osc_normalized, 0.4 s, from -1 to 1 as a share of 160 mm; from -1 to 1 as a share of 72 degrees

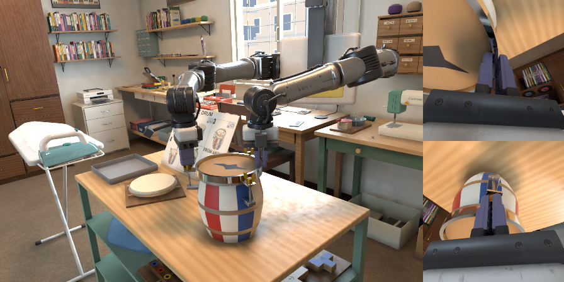R 704 -259 225, 0 0 -100, -75 -67 0, 3. L 632 -62 215, 0 0 -100, -34 94 0, 8. Base. Camera 1433 201 536, -85 -44 -29, -44 89 -7

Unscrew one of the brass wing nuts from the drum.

[0.000, 0.002, 0.002, -0.001, 0.000, 0.711, 1.00, 0.000, 0.000, 0.000, 0.000, 0.000, 0.000, 1.00, 0.000, 0.000, 0.000]
